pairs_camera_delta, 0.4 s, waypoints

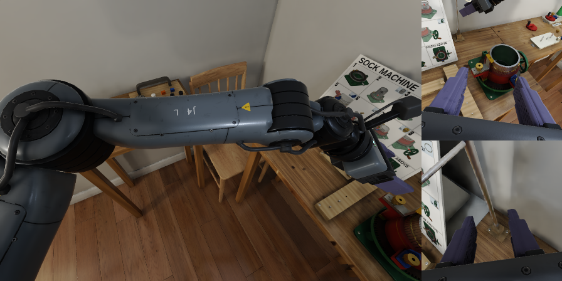R 780 93 489, 25 -21 94, 95 23 -20, 44. L 350 59 349, 86 41 30, -16 78 -60, 64. Base. Camera 623, 0 -60 -80

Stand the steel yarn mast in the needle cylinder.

R: position x=+6 y=-13 z=+18 rotation rx=+0.5 ry=-0.1 rz=-0.3 grip=-18 | L: position x=+0 y=+0 z=+0 rotation rx=+0.0 ry=+0.0 rz=-0.1 | base forward=+0 left=+0 turn_left=+0.0
